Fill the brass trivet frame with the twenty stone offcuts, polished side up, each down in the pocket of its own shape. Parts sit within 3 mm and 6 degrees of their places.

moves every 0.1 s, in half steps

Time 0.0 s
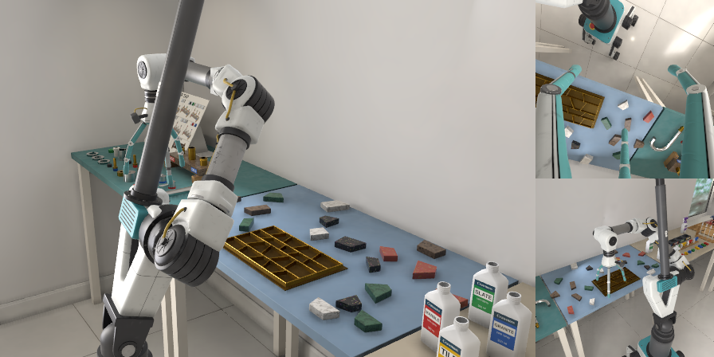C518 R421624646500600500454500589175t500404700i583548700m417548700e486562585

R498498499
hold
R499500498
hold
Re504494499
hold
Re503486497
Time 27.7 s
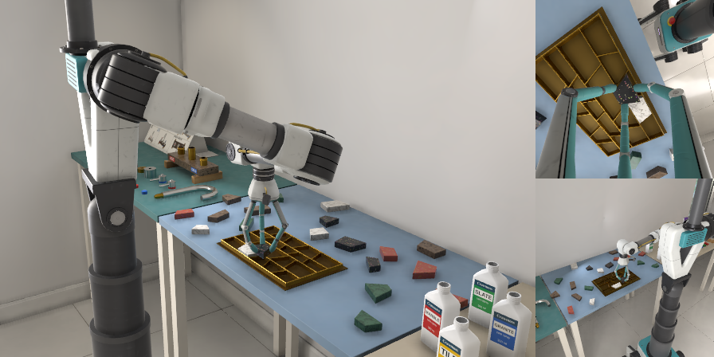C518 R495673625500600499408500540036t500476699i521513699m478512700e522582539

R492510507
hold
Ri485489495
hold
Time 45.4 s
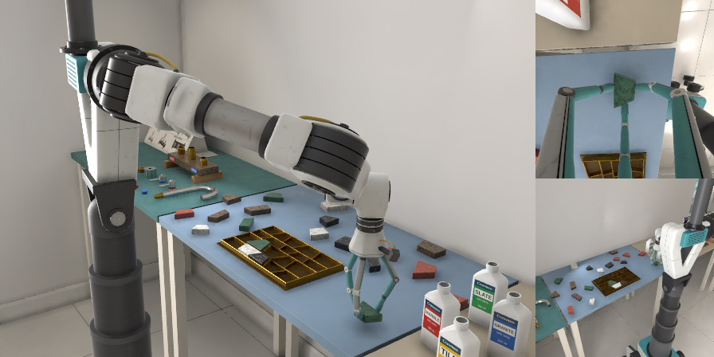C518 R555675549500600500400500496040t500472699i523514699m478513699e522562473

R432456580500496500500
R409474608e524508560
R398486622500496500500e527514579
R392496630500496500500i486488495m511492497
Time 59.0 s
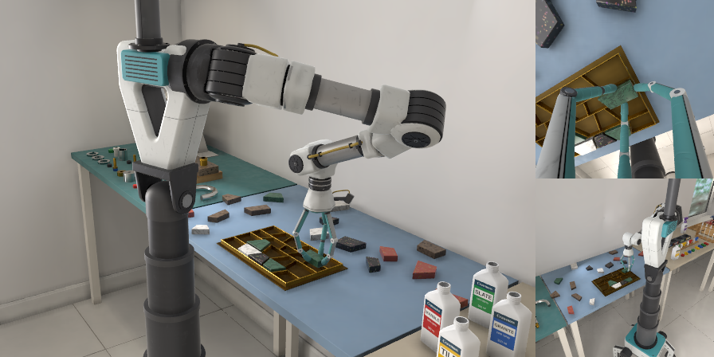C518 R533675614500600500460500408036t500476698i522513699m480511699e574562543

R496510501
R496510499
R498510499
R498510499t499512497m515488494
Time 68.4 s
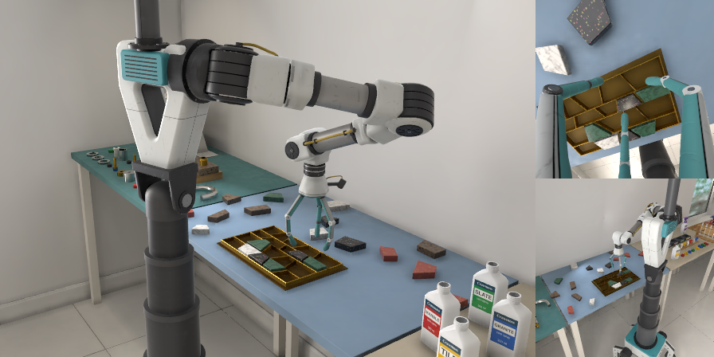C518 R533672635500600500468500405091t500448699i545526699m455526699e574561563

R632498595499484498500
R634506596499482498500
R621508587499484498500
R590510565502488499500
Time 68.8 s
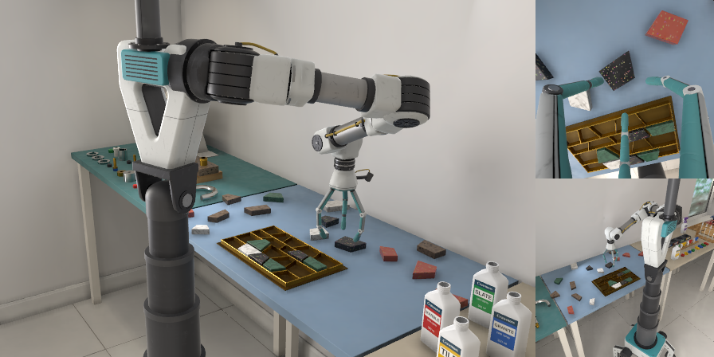C518 R555673651500600499477499403091t500448699i545526699m455526699e574558570

R555512540502492499500e494500529
R524510518
R508506506
R500502500
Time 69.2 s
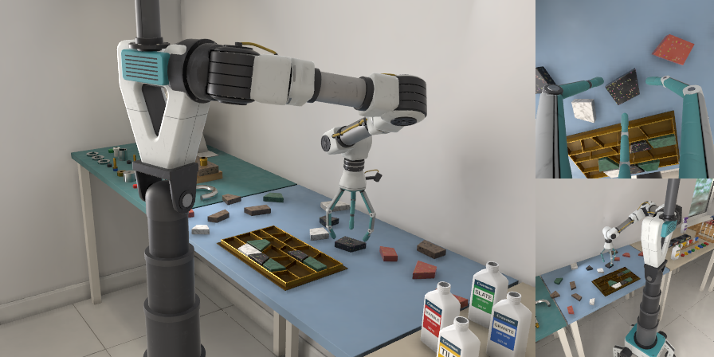C518 R560675655500600500480500402091t500448699i545526699m455526699e573558574

hold
hold
hold
R496508499t500505500i495497500m504497500
R496518499
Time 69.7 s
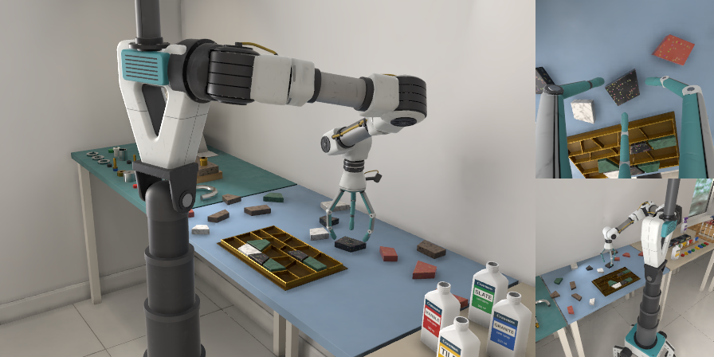C518 R561676654500600500480500402085t500451699i542525699m457525699e573558574

R496528499t500505500m504498500
R496530499500498500500t500505500i496497500m504498500
R496524499t500505500i496497500m504498500
R498518501t500505500i496498500m504498500
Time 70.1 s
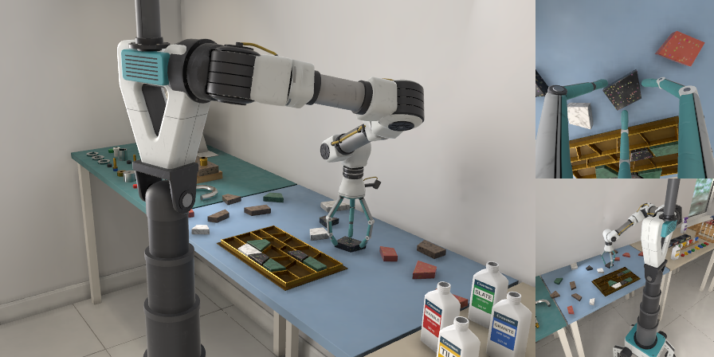C518 R560680654500600500480500402075t500457699i538521699m461522700e572561576

Rt500505500i496498500m504498500
Rt500504500i496498500m504498500
Rt500504500i496498500m504497500
Rt500504500i496498500m504497500
Rt500504500i500500501m504497500
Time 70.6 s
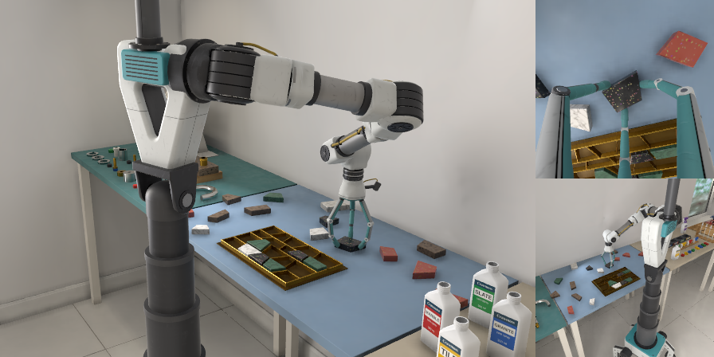C518 R560682655500600500481500402064t500463699i533519699m466519700e572562576

Rt500502500i496498500m504498499
Rt500507499i489494498m511494498
Rt500512498i483490496m516490496
Rt500513497i483490496m516490496
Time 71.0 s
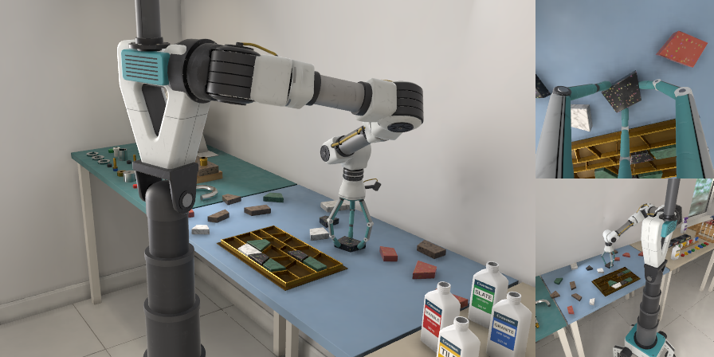C518 R560682655500600500481500402058t500464699i530518699m469519699e571562576

Ri485491496m515490496
Ri487492496m515489496
Ri487492497
Rm515488496
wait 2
R498494499
hold
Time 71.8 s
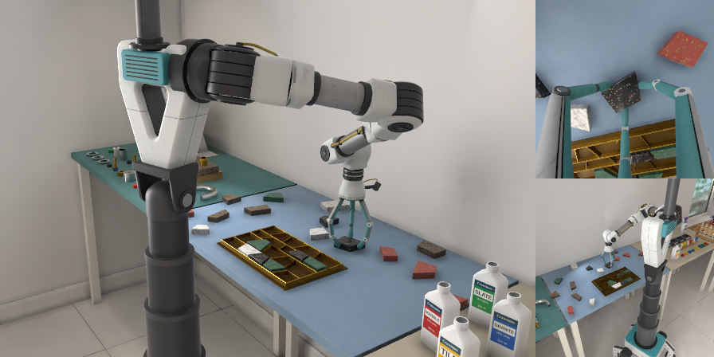C518 R560682655500600500481500402058t500464699i530517699m469519699e571562576

Rm514487497
hold
hold
R496480501
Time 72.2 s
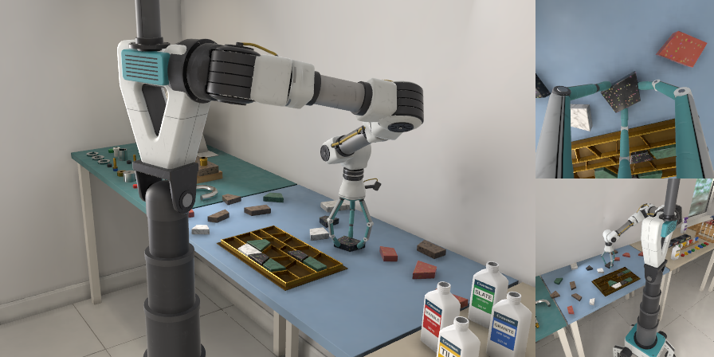C518 R560682654500600500481500402058t500464699i529517699m468518700e572562576

R496462499
R485444500
R471438500499502498500
R429444506500506500500
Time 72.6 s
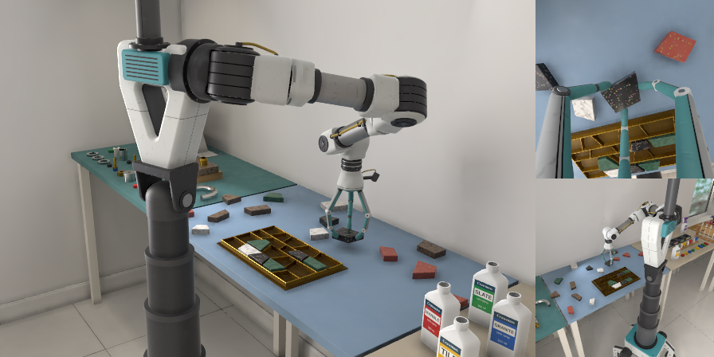C518 R558673655500600500480500402058t500464699i529517699m468518700e573559574

R388456510498512501500e495490526
R351474512498514501500e488504543
R331486514500516500500i489491497m515487496e479518558
R322494512500518500500e472528569
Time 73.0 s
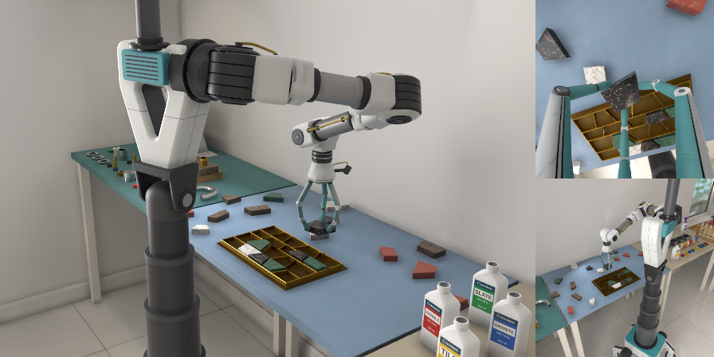C518 R534669657500600500472500404058t500464699i529517699m468518700e571558580

R318496514500518500500
R318500514500518500500
R319504515500516500500
R329508513501516502500
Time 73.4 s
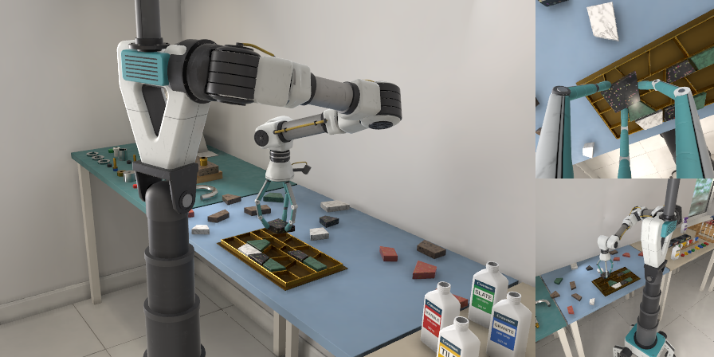C518 R504670659501600500462500407058t500464699i529517699m468518700e564565595

R347512511501514502500
R385516506501512502500
R426516505
R465514502
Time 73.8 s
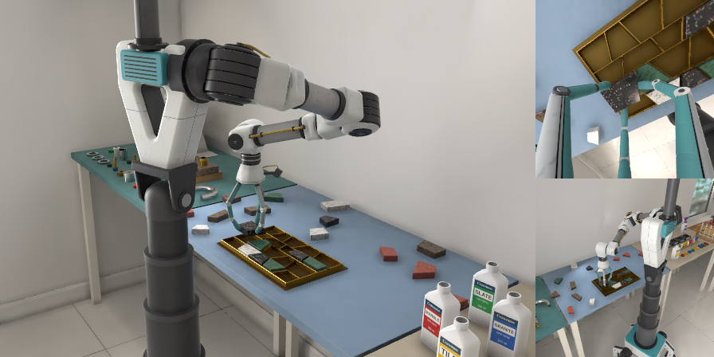C518 R485673661500600500457500410058t500464699i529517699m468518700e554573606

R487508500
hold
R498500499
hold
hold
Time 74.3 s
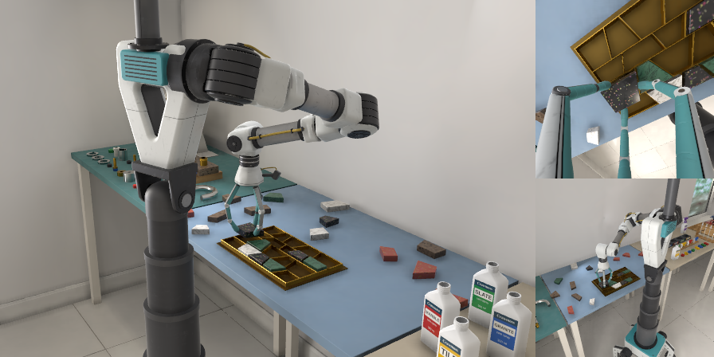C518 R484674661500600500456500410058t500464699i529517699m468518700e553574607

Rt500513498i490492498m514486496
hold
R498498501
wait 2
R498498499
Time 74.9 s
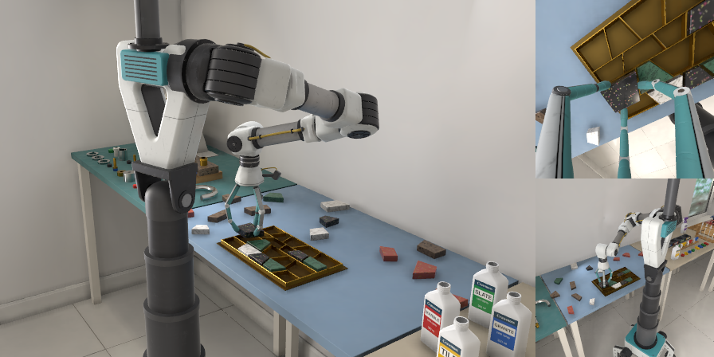C518 R485674661500600500457500410058t500464699i529517699m468517700e553574607

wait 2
R498500499499500498500
R497504497
R497508497499498498500i491492497
R497510497
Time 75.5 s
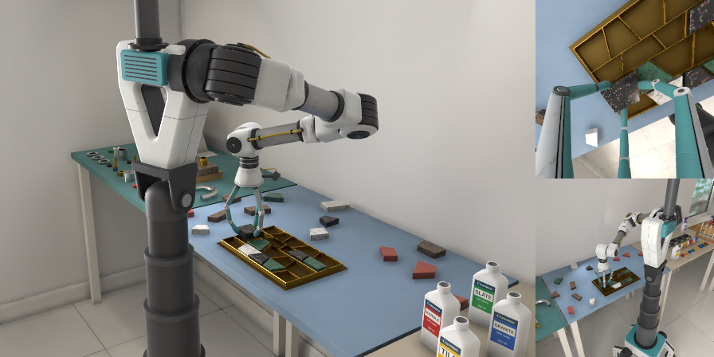C518 R485675660500600500457500410058t500463699i529516699m468517700e553575607

R498510499
R498510501
R498508501
Rt499513498i492493498m515487496
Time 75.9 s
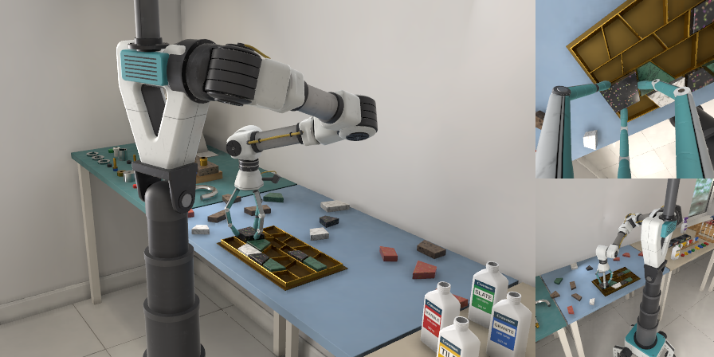C518 R485677660501600500457500410058t500463699i529516699m468517700e552576607

hold
hold
R498500499t499510498i494495499m511490497
Rt500504499i498498499m504497499
Rt500499500i500501500m499500500
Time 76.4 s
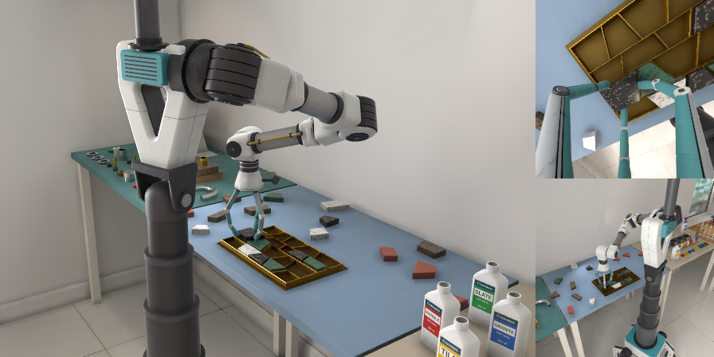C518 R485678660501600500457500410060t500462699i530516699m467517700e552576607

Rt500499500i501501500m499501500
Rt500498500i502501500m499501500
R496494501t500497500i503502500m498501500
R496488501t500495500i508504500m495503500
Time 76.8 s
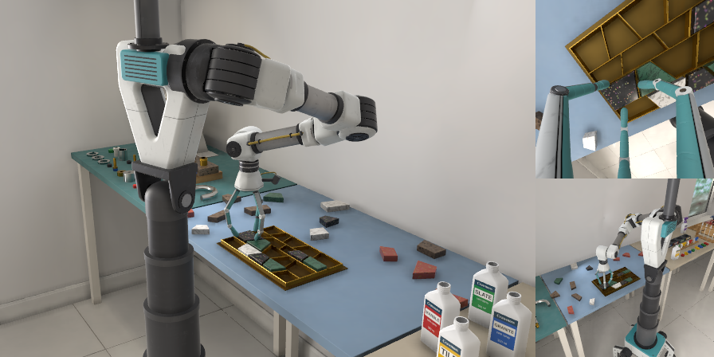C518 R485678660501600500457500410063t500460699i531517699m466518700e552576607

R498478501500502500500t500491500i511507501m492505500
R504472501500508500500
R518468505500520500500t500496500
R545472512500546500500i501501500m499501500
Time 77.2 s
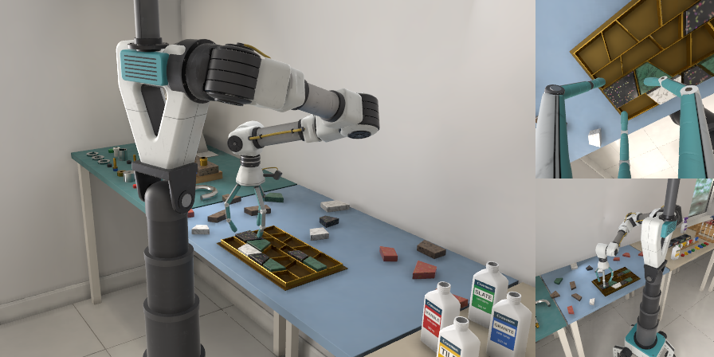C518 R486673661500600500451500413083t500451699i542524700m458523700e553574606

R574478518500576500500m500501500e532490459
R601486525500602500500
R615492529502616499500
R622496531502624499500
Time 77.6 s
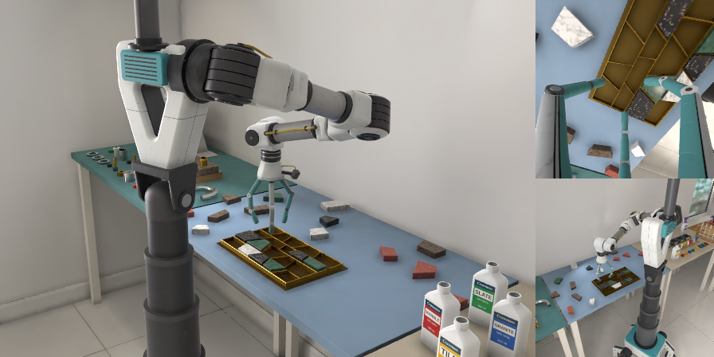C518 R501671664500600500416500446084t500451699i542524700m459524700e559573599

R624498531500626500500
R624500531500626500500
R622504531499624498500e511508468
R615508529499618498500e508506477
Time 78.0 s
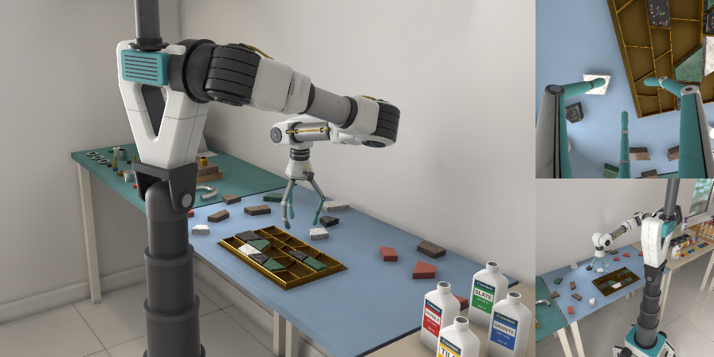C518 R524672670500600500403500526084t500451699i542524700m459524700e562576591

R604510528499608498500
R576512519501580498500
R548512513501552498500
R520512505
